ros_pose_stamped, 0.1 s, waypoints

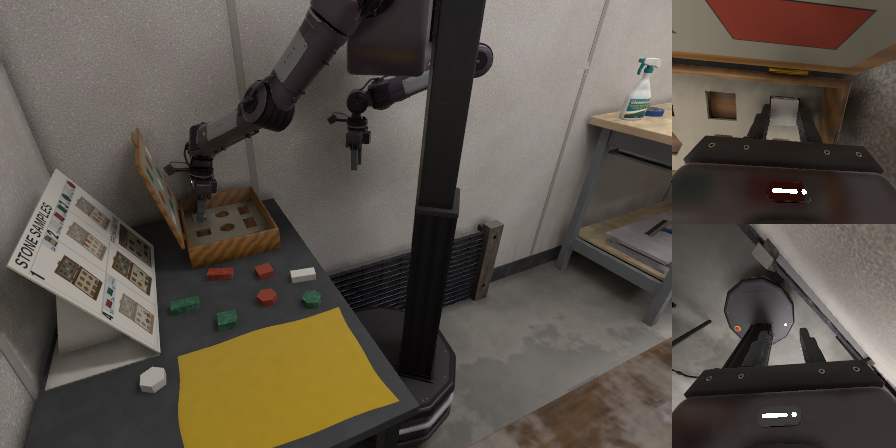R 174 -198 916, 0 0 -100, 0 -100 0, 44. L 589 132 834, 17 14 -98, 66 -75 0, 37. Base. Camera -116 992 1393, 25 -83 -50, -96 -29 -1
right_pose: {position: {x: 0.1736, y: -0.1977, z: 0.9165}, orientation: {x: -1.000, y: 0.000, z: -0.001, w: 0.002}}
right_gripper: {position: 0.0443}
left_pose: {position: {x: 0.5888, y: 0.1324, z: 0.8338}, orientation: {x: -0.931, y: -0.349, z: -0.103, w: 0.038}}
left_gripper: {position: 0.0371}
base: {forward: 0.0000, left: 0.0000, turn_left: 0.000}

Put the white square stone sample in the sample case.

right_pose: {position: {x: 0.1739, y: -0.1967, z: 0.9168}, orientation: {x: -1.000, y: 0.000, z: 0.000, w: 0.000}}
left_pose: {position: {x: 0.5887, y: 0.1325, z: 0.8332}, orientation: {x: -0.931, y: -0.349, z: -0.103, w: 0.038}}
left_gripper: {position: 0.0471}
base: {forward: -0.0002, left: 0.0003, turn_left: 0.000}
